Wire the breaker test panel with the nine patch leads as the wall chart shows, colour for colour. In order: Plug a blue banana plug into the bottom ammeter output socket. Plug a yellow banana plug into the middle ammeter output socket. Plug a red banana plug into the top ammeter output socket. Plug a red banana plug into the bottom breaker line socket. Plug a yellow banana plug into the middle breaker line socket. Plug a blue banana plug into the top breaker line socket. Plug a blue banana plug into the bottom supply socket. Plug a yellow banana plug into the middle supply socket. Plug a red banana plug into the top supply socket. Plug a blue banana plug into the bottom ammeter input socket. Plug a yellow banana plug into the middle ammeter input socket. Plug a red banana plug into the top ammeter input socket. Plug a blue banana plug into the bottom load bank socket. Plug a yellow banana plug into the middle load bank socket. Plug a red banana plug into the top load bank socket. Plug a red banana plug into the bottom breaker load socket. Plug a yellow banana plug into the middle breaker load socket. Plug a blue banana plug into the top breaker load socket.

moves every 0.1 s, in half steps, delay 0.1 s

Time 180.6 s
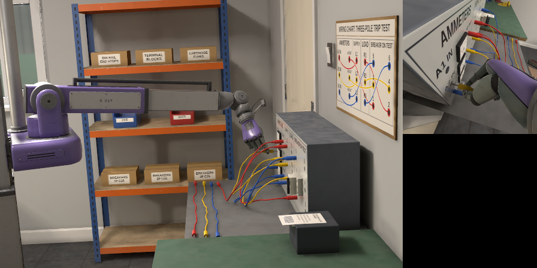C511 R561615774546588512492517402000t515535622i516559622m507532573r492530567l483530559e513565786

hold
hold
R499498497
hold
Rt502511496i501492498
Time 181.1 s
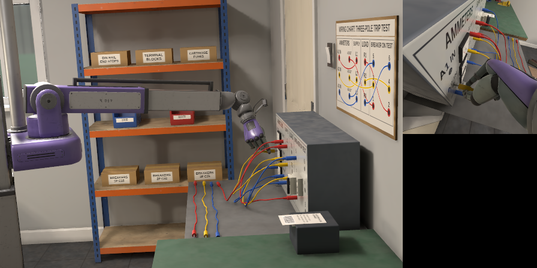C511 R562614774547588512492518402000t515535622i516559622m507532573r492530567l483530559e514565786

R504498501t503515494i502487496r500500498
R509498501t503516494m500500498r500500497l501501499
R512498500t504517493i503484495
R513498499t504519492i503481493m500500498r499499497
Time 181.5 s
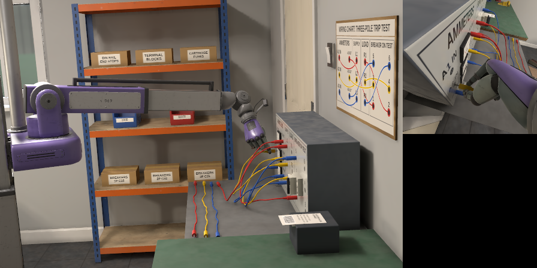C511 R562614774547588512492518402000t514537622i516559622m507532572r492530566l483531558e515565787

R514498500t506522490i504477491m500500498l500500499
R514498500t506525488i505475490
R516498501t506527486i505472488r500500498
R519500500t507529484i506469486
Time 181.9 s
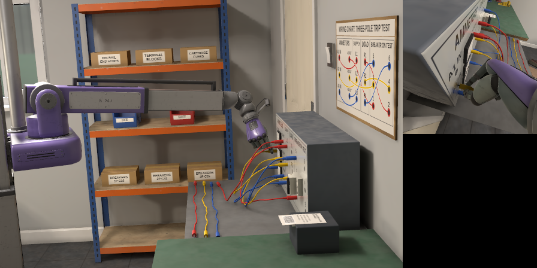C511 R565614775546588512492518402000t513538621i516559622m507533570r492529564l482531557e518564787

R520500499t509528485
R522500500
Rt512527486
hold
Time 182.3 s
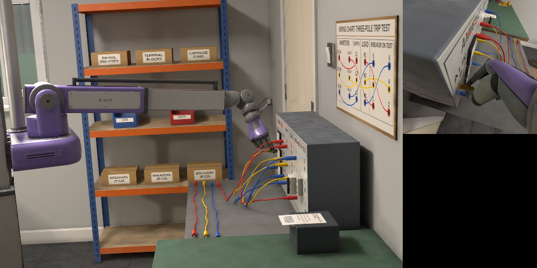C511 R567614775546588512491517402000t510539621i516559622m507532570r492529564l482531557e520564787

Rt509528486
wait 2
R503502499
R498502499
R494502498
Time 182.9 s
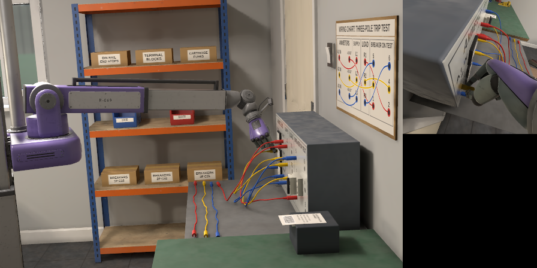C511 R567614774547588512491518402000t509539621i516558622m507532570r492529564l482531557e519564787

R494502498
R494502498t509530484i506471487
hold
hold
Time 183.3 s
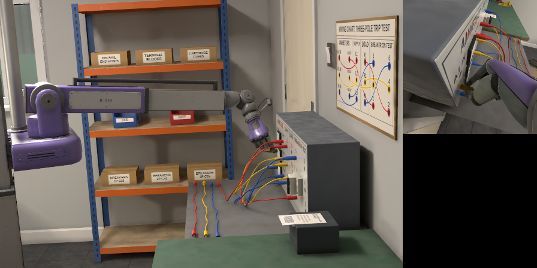C511 R566614774547587512492518402000t511538621i516558621m507532570r492529564l482531557e518564787

R498500499
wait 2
Rt506523489i504478491
Rt502508497i501492498r500500499
Rt500499500i500501500r500500499
Rr499500500
Rr499500500
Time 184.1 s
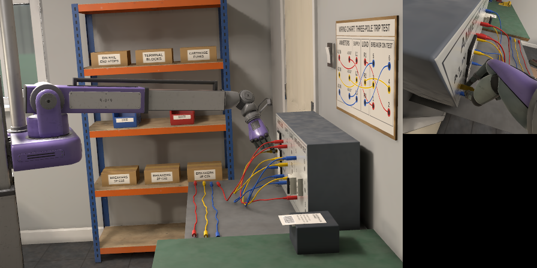C511 R566614774547588512492518402000t511536622i516560622m507532570r492529564l482531557e518564787

Rt500499500i499500500r500500499
Rt500498500i499502501r501500500
Rt501493500i499506501m500500504r500500503l500500504
Rt503492500i499508501m500500507r499501507l500501505
Rt503494500i499505500m499502511r499500505l500500506
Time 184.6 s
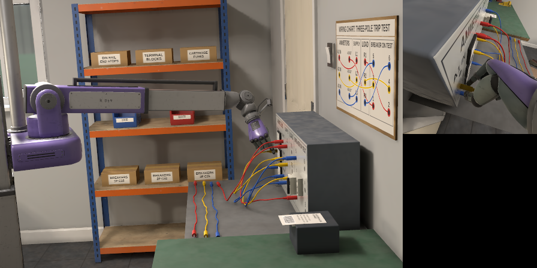C511 R566614774547588512492518402002t511531622i515564623m507532573r492529566l482531559e518565787

Rt503498500i500502500m500502507r500500506l500501508
Rr500500505l500501505
R497496498m500501503r500500504l500501504
R488484500r500501503l500501502
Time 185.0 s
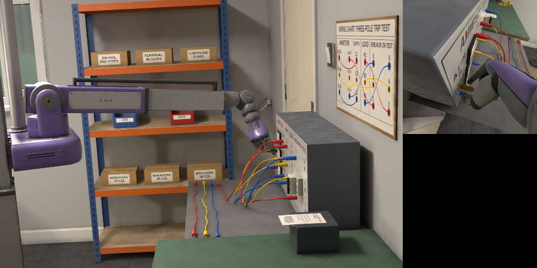C511 R566614774547588512492518402008t515527622i515568623m507534581r492529574l482532566e518564787

R477470499500498500500m499501503l500501502
R456466497498484499500m500501503r500502502l500500504
R441470495499468497500t501501500i500501500m500501503
R432478494498456496500t500503500i500498500
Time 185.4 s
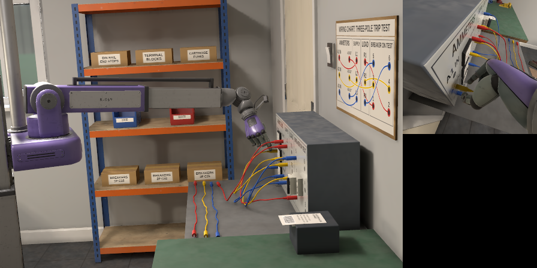C511 R560609775546588515499517401009t515528622i515568623m506535585r492531577l482532570e508560784

R430488494499448494500
R431498493499446494500i500497500
R434502490499446494500t500503500i500498500l501500500
R439512486498446496500t501511497i501490498m500499497r500499497l501500497
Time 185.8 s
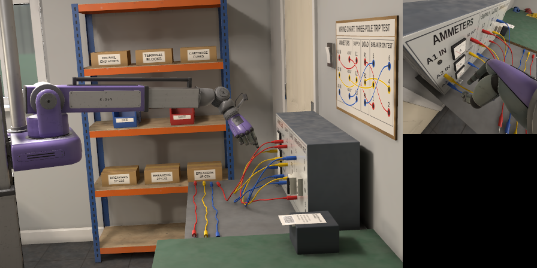C511 R546608774541586530535515408005t515530622i515566623m506536586r492532578l481532571e487560773

R442520486498446496500t500501500i500498500m500501500r499500500l501500500
R446532481498446496500t500497501i500502500m500501501
R449538479501446496500r500500501
R453544476501446496500t500497501
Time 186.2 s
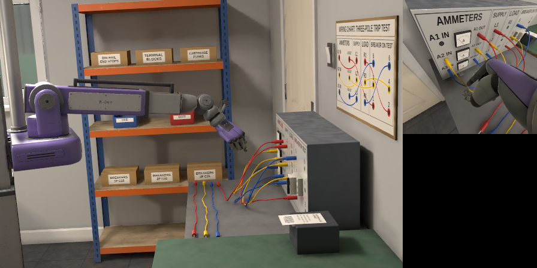C511 R534613772529586542568512428002t515533622i516563622m506536586r491532578l482532570e473566759

R453546476498446496500
R453548476498446496500
R455548477498446496500
R458548477499446497500
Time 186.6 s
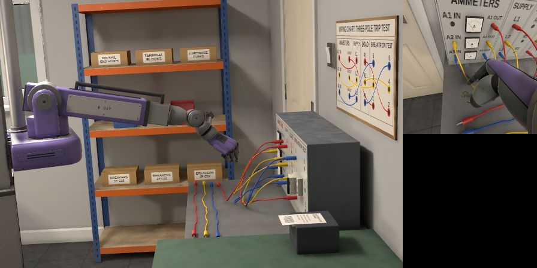C511 R523623767514586549591509459004t515531622i516564623m506537587r492531578l482532570e465574745

R457548479499444497500
R457546479501446496500
R458542480501450496500
R467530485499460497500
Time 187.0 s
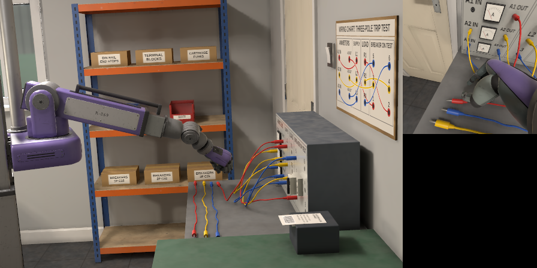C511 R514633763498586550600505495005t515531622i516564623m506537587r492531578l482532570e463583732

R478520490498472499500
R487512494500484500500
R493506496502492501500
hold
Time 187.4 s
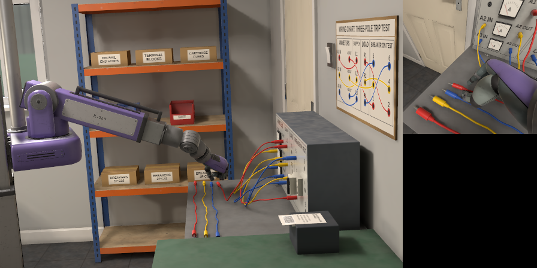C511 R510637761491587549599503513005t515531622i516564623m506537587r492531578l482532570e464585729

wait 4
R500500500
hold
hold
R500498500
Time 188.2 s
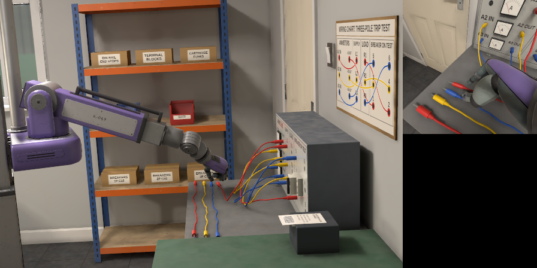C511 R510637761490587549599504514005t515531622i516564623m506537587r492531578l482532570e464586729

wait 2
R506502513
R513508528498502499500
R515518532
R511526527t500502500i500498500
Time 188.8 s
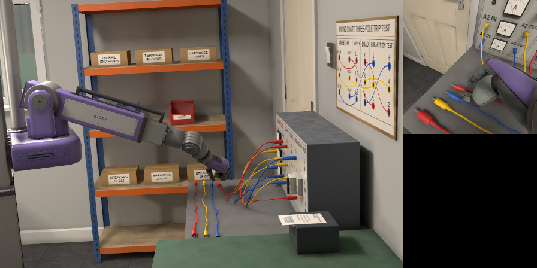C511 R512639766490587548599504513005t515531622i516564623m506537587r492531578l482532570e466587733

R505526515501500498500t500506498i500496499m500499499r500500499l500501500
R497522505t500501500i500499500m499500500
R494512498
Rm500500501
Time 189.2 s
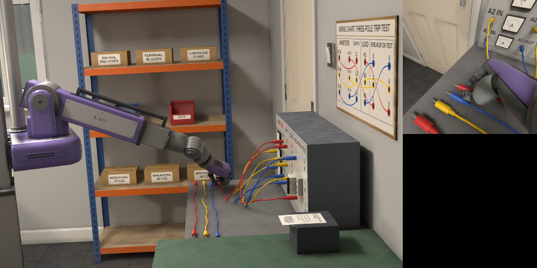C511 R512644768491587549599503513001t515534622i516563622m506536586r492531578l482532570e466591734

hold
Rt499500501i500499500
Rt500504500i501495499
R500500500t500504500
Rt499505500
